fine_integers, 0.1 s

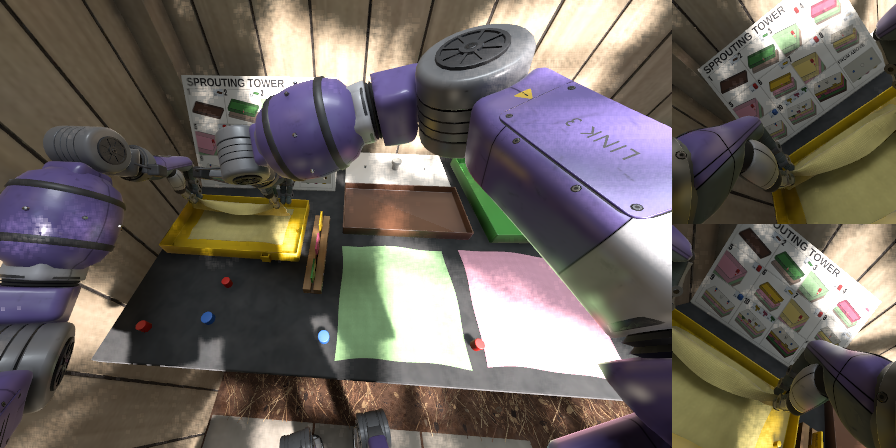R 580 44 92, 0 0 -100, 96 -28 0, 0, tips 15 36 126, 21 51 126, 3 50 127, -13 47 122. L 638 242 93, 1 0 -100, -96 28 -1, 0, tips 15 -37 125, 22 -50 125, 4 -48 126, -13 -47 122. Base. Camera 169 -16 481, 61 -13 -78, -21 -98 0
58016,4380,9152,25092,18877,1,0,1501,3597,12566,2131,5106,12587,294,5000,12678,-1279,4676,12201,63782,24231,9282,-18837,25097,-60,0,1474,-3653,12521,2169,-4978,12546,414,-4758,12584,-1282,-4679,12189,0,0,0

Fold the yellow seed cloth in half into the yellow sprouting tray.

57224,4670,8677,25198,18958,-175,0,1612,5182,12083,2032,4256,12292,396,4385,12373,-1279,4669,12201,62988,24399,8792,-18905,25188,145,43,1577,-5124,12042,2076,-4385,12313,451,-4352,12380,-1282,-4673,12189,4,3,1
